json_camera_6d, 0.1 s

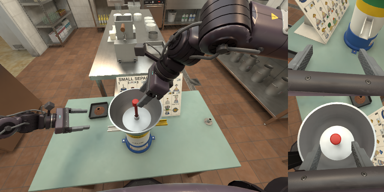R -7 1 402, -49 53 69, 10 -75 65, 60. L -293 115 573, 79 6 62, 42 68 -60, 90. Base. Camera 718, 0 -66 -75
{"right": {"position": [-0.007, 0.001, 0.402], "rotation": [-0.864, -0.391, -0.319, 0.100, -0.753, 0.650], "gripper": 0.060}, "left": {"position": [-0.293, 0.115, 0.573], "rotation": [0.459, -0.727, -0.511, 0.416, 0.684, -0.600], "gripper": 0.090}, "base": [0.000, 0.000, 0.000]}

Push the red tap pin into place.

{"right": {"position": [0.029, -0.006, 0.399], "rotation": [-0.856, -0.407, -0.319, 0.114, -0.750, 0.652], "gripper": 0.090}, "left": {"position": [-0.293, 0.115, 0.573], "rotation": [0.460, -0.727, -0.510, 0.416, 0.684, -0.600], "gripper": 0.090}, "base": [0.000, 0.000, 0.000]}
